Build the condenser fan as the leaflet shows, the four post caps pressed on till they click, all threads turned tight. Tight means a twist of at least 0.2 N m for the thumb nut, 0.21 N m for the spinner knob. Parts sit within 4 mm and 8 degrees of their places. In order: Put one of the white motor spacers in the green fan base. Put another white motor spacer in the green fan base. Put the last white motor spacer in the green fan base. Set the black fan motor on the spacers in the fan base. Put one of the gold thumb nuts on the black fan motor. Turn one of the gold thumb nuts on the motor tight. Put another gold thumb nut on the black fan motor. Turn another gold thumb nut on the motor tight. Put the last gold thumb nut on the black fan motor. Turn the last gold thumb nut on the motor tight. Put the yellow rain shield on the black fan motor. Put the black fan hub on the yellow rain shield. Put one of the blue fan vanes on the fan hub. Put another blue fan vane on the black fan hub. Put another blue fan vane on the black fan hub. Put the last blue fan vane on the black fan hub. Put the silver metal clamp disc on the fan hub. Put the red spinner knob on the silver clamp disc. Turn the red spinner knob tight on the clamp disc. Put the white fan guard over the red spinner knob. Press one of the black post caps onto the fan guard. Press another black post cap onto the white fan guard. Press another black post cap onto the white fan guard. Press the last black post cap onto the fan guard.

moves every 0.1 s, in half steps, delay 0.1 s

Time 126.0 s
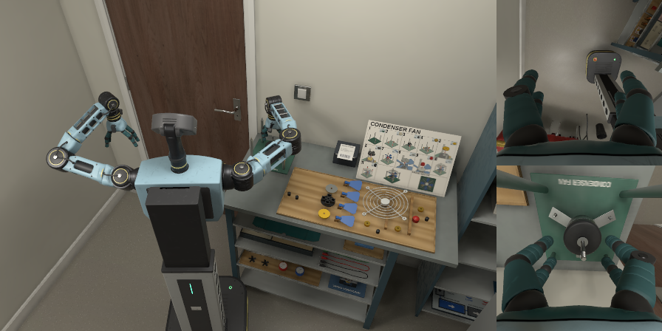C543 R523823650501600502403500526064t519461631i519541632m481539631r481459631e536769573 L345785600500600500600500498112t519566631i519434631m481434631r481566631e300765550

R564398416498468499500t500512500i500489500m500488500r500511500
R577426402496466498500t500510500i500488500m500494500r500512500
R584450390497462497500t500505500i500495500m500495500r500505500
R588474385497460497500t500503500i500494500m500496500r500506500
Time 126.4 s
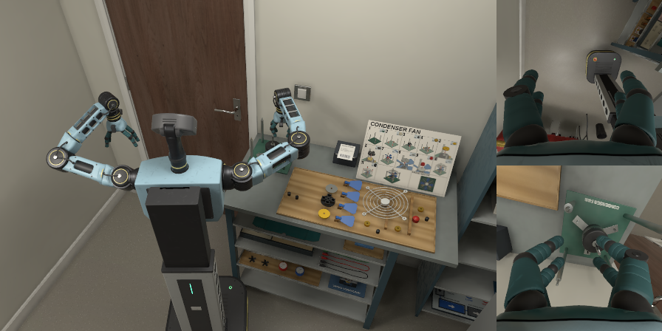C543 R534808635501600502400501507041t519472631i519529632m481529631r481471631e544767559 L345785600500600500600500498112t519566631i519434631m481434631r481566631e300765550

R589492383497460497500t500503500i500495499m500495500r500505499
R589506383496460498500t500508498i500488497m500488498r500512497
R588518385498458499500t500501500i500499500m500499500r500502500
R588524385499456497500i500501500
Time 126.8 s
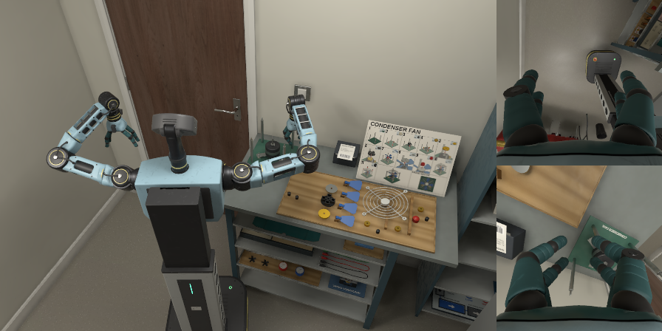C543 R549808617502600502401502484028t519478630i519522630m481521630r481478630e551772541 L345785600500600500600500498112t519566631i519434631m481434631r481566631e300765550

R588528385499456497500r500496501
R588528385497456497500
R585530386497456497500e494538405
R585530386499456497500e489540411
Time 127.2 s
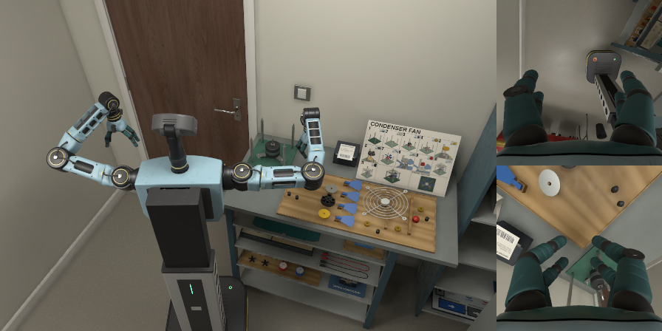C543 R564813598503600503408504460035t519475631i519526631m481525631r481474631e552778524 L345784600500600500600500498112t519566631i519434631m481434631r481566631e300765550

R585530388499456497500e484540418
R585530386499456497500e479530418
R585530386500456496500e478512422
R587530387502456496500e476508427
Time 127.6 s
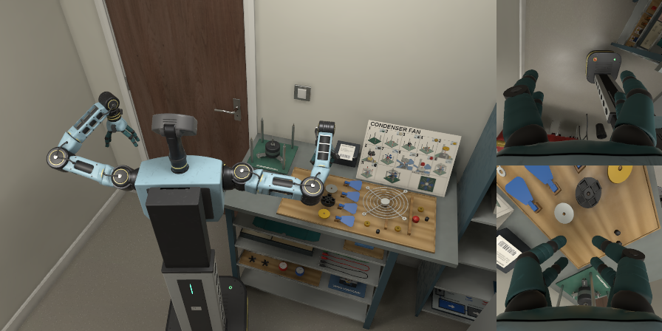C543 R578818580503600504421505438035t519475631i519526631m481526631r481474631e549784510 L345785600500600500600500498112t519566631i519434631m481434631r481566631e300765550

R587528387502458496500e477506439
R588530385502458496500e478506448
R586534384500460496500e478510454
R586538384500462496500
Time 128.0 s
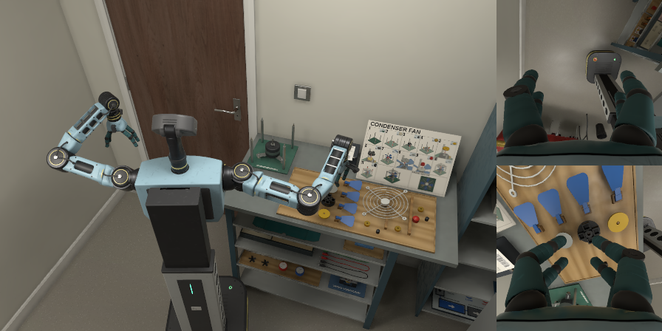C543 R593823562503600506439506421035t519475631i519526631m481526631r481474631e545785500 L345784600500600500600500498112t519566631i519434631m481434631r481566631e300765550

R585544386500464496500
R585552388501466498500
R584560390501468498500e494504493
R576574399502470496500e499512502
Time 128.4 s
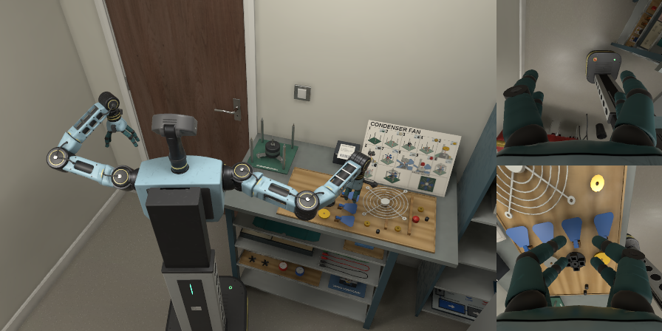C543 R607831544502600507456507411035t519475631i519526631m481526631r481474631e543785497 L345784600500600500600500498112t519566631i519434631m481434631r481566631e300765550

R565584414502474496500e504516512
R545584438500480496500e504518512
R526572463500486496500
R512548481
